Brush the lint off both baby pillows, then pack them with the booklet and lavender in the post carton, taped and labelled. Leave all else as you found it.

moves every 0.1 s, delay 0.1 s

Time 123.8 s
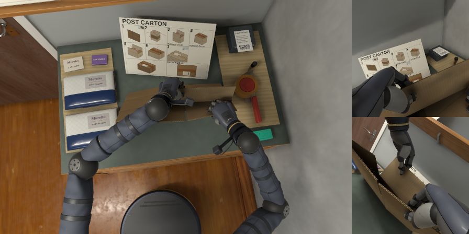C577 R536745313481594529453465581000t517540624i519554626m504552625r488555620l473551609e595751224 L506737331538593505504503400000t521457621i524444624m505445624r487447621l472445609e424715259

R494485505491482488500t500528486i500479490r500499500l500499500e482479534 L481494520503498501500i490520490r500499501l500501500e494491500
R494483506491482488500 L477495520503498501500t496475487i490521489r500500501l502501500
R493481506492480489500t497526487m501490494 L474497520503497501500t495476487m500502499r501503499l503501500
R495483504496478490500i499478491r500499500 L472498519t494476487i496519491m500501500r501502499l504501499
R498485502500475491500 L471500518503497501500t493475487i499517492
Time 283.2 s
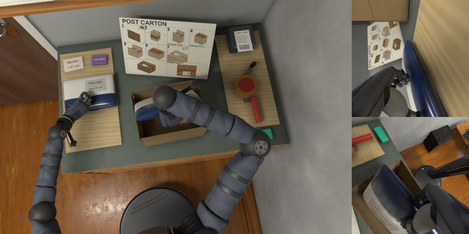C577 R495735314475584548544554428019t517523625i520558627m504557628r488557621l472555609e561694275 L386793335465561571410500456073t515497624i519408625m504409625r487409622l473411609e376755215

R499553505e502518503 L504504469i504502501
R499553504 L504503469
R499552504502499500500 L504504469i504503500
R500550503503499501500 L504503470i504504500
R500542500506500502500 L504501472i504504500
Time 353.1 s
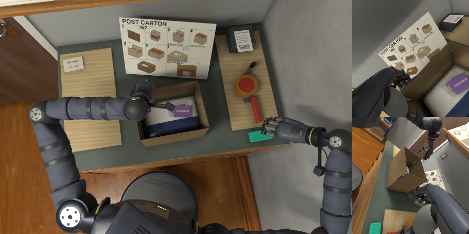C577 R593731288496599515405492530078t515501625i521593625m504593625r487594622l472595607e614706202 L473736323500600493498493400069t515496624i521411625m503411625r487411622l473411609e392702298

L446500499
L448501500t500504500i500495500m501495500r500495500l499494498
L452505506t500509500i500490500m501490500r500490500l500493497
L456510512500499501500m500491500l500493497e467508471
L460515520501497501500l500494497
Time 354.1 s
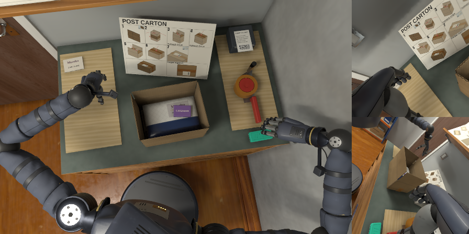C577 R593730288496599516405492530078t515501625i521593625m504593625r487594622l472595607e614706202 L424748338498600494503494400088t515505624i521401625m504402625r487401622l473402606e358713274

L470527534502497501500
L470527534502496502500
L470527535502496502500e503505504
L470527536502496501500e504504505
L470526536502496501500
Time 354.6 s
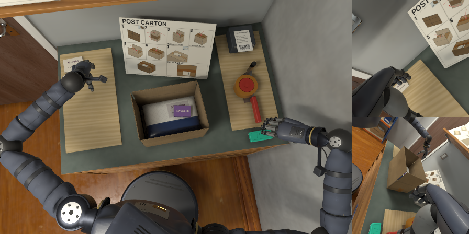C577 R593730288496599516405492530078t515501625i521593625m504593625r487594622l472595607e614706202 L407763357496600496510496401088t515505624i521401625m504402625r487401622l472401605e358717274

L471526535502497501500
L471526535502497502500
L470527535502496502500
L471527535502496501500
L471527536502496501500
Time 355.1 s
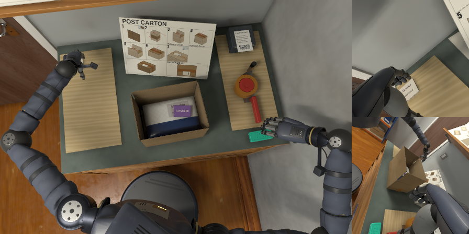C577 R593730288496599516405492530078t515501625i521593625m504593625r487594622l472595607e614706202 L390778376493600497516499401088t515505624i521401625m504401625r487401622l472401605e363721280

L471526536502496501500
L474524534502497502500
L485515521
L496505507
hold
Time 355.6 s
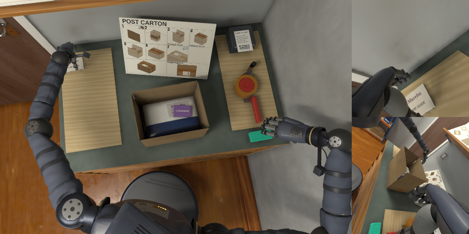C577 R593731288496599515405492530078t515501625i521593625m504593625r487594622l472595607e614706202 L376791393491600498522500402088t515505624i521401625m504401625r487401622l472401605e377728290

hold
hold
L501500501
L502500501
hold
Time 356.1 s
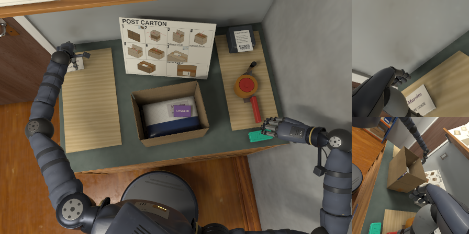C577 R593730288496599515405492530078t515501625i521593625m504593625r487594622l472595607e614706202 L376791393491600499522501402088t515505624i521401625m504401625r487401622l472401605e377729290

hold
hold
hold
hold
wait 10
L501516500
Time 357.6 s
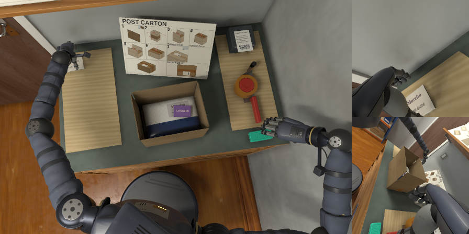C577 R593730288496599515405492530078t515501625i521593625m504593625r487594622l472595607e614706202 L376790393491600499522501402088t515505624i521401625m504401625r487401622l472401605e377729291

L502530499e508511503
L502531499500501500500e508511503
L500522500
L500511500
hold
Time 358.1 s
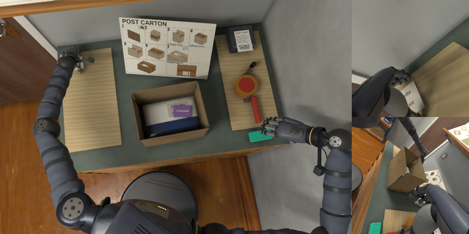C577 R593730288496599515405492530078t515501625i521593625m504593625r487594622l472595607e614706202 L377803393491600499521501402088t515505624i521401625m504401625r487401622l472401605e381733292

hold
Lt500496500i500504500m500505500r500503500l500503502
Lt500488500i500512500m500512500r500511500l500510504
Lm500512500r500511500
L500501500t500488500i500510500m500506500r500511500l500508502
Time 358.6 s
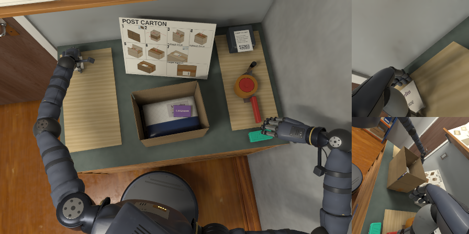C577 R593730288496599516405492530078t515501625i521593625m504593625r487594622l472595607e614706202 L377803393491600499521501402075t515499624i521409626m504409625r487408622l472407608e381734292

Lt500495500i500504500m500505500r500504500l500505501
Lt500498500i500501500m500501500r500505500l500505500
Lt501494500i500502500m500502500
Lt501488500i500505500m500502500
Lt501487500
Lt501487500i500507500m500504500r500502500l500501500
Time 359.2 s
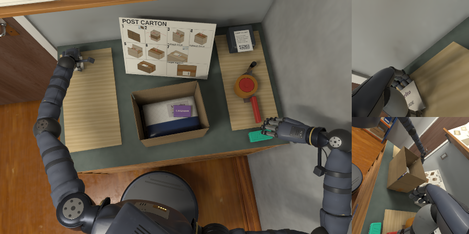C577 R593730288496599516405492530078t515501625i521593625m504593625r487594622l472595607e614706202 L377803393491600499521501402066t515495624i521413625m504413625r487417622l472416609e381734292

Lm500505500
hold
Lt501487500
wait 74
L514502495
L528502489500502500500
L534502487
L534502487500502499500t501487500m501505499
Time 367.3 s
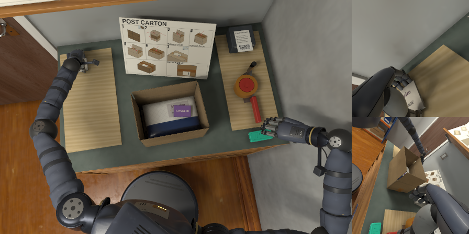C577 R593730288496599516405492530078t515501625i521593625m504593625r487594622l472595607e614706202 L384803390491600500519501402065t514494624i521413625m504414626r487419622l472417609e379733290

L534502487500503499500
L534502487
L534502487500502500500e500497501
L535502487500502500500
L535502487500502500500t504488500r500502499
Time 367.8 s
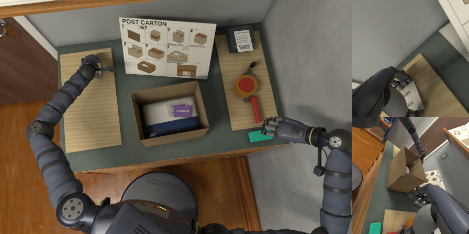C577 R593730288496599516405492530078t515501625i521593625m504593625r487594622l472595607e614706202 L402802383491600500515502401065t513494624i521414625m504413625r487418622l472417609e376732289

L535502487500502500500
L534502487500503499500
L534502487
L534502487500502500500e508500505
L533502487500502500500t502490500i499505500m500504499
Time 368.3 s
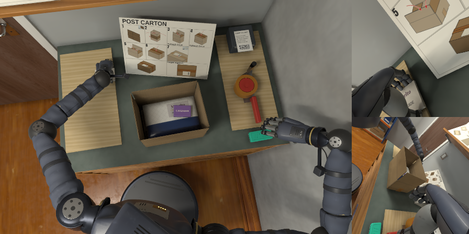C577 R592730288496599516405492530078t515501625i521593625m504593625r487594622l472595607e614706202 L420802376491600501511502401065t515494624i521414625m504414625r487420621l472417609e378733290

L521502492t501497500i500502500m500501500
Lt499501500i500499500m500499500r500499500l500499500
Lt499502500i500498500m500498500r500497500l500497500
Lt499503500i500497500m500496500r500496500l500496500
Lt500504500i500496500m500495500r500494500l500495500
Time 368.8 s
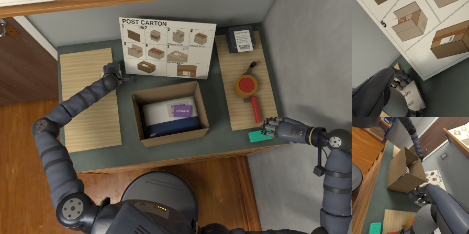C577 R593730288496599516405492530078t515501625i521593625m504593625r487594622l472595607e614706202 L427803374491600501510502401069t515496624i521412625m504412625r487419621l472415609e380733292

Lt500505500i500494500m500494500r500487501l500490498
Lr500488501
hold
Ll500498499
hold
L500503500
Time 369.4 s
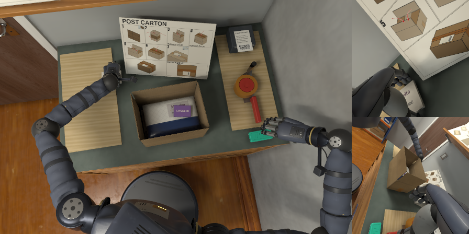C577 R593730288496599516405492530078t515501625i521593625m504593625r487594622l472595607e614706202 L427803374491600501510502401081t515502624i521405625m504406625r487405622l472405607e380733292

L500506500t500496500i500504500m500504500r500504500l500510503
Lt500488500i500512500m500512500r500512500l500511503
hold
Lt500497500i500501500m500501500r500506500l500501500
Lt501493500i500501500m500499500l500499500
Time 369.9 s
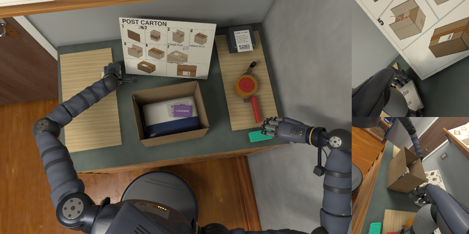C577 R593730288496599516405492530078t515501625i521593625m504593625r487594622l472595607e614706202 L427804374491600501510502401066t515495624i521413626m504414625r487413622l472415609e381734292

Lt501487500i500503500m500501500
hold
L500501500t500487500i500507500m500505500l501503500
Lt499488500i500508500
hold
hold
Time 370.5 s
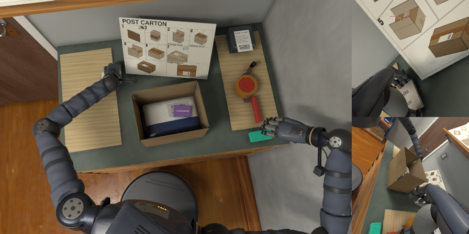C577 R593730288496599516405492530078t515501625i521593625m504593625r487594622l472595607e614706202 L427804374491600501510502401065t515493624i521413625m504413625r487413621l473416609e381734292

hold
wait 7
L500499500
L500487500
L500473499
L500464493
